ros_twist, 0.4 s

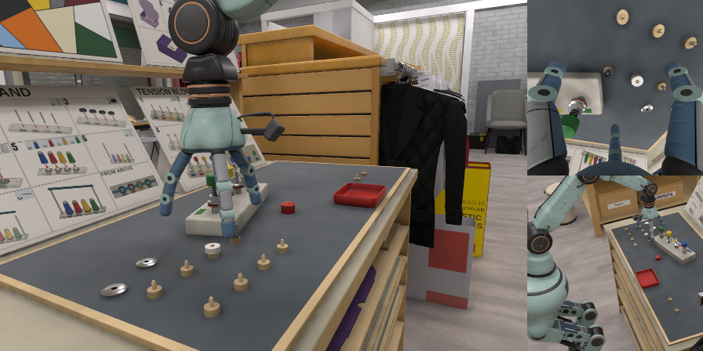R 537 102 65, 0 0 -100, 23 97 0, 142, tips 0 -82 147, 71 41 147, -71 41 147. Base. Camera 228 502 221, 48 -85 -21, -87 -49 -4

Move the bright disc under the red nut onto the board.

twist: {linear: {x: 0.006, y: -0.011, z: 0.049}, angular: {x: 0.00, y: 0.00, z: 0.00}}
gripper: {position: 0.122}
thumb: {thumb_x: 0.000, thumb_y: 0.033, thumb_z: 0.000}
index: {index_x: -0.030, index_y: -0.019, index_z: -0.001}
middle: {middle_x: 0.030, middle_y: -0.017, middle_z: -0.001}
cmd_vel: {linear: {x: 0.000, y: 0.000}, angular: {z: 0.000}}
